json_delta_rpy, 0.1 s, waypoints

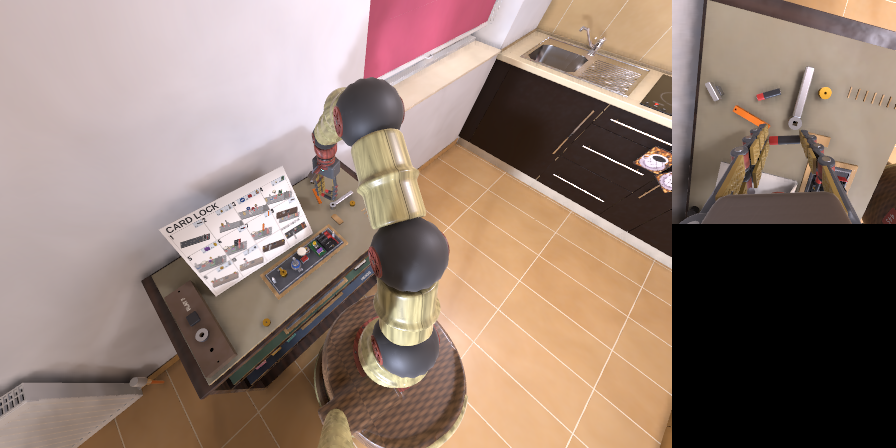R 635 -138 102, 0 0 -100, -88 -48 0, 49. Base. Camera 40 156 905, 47 -26 -84, -49 -87 0

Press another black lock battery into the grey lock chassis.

{"arm": {"position": {"x": -20.4, "y": 9.2, "z": 3.2}, "rotation": {"roll": 0.0, "pitch": 0.0, "yaw": -9.7}, "grip": 0.34}, "base": {"forward": -0.1, "left": 0.1, "turn_left": 0.0}}
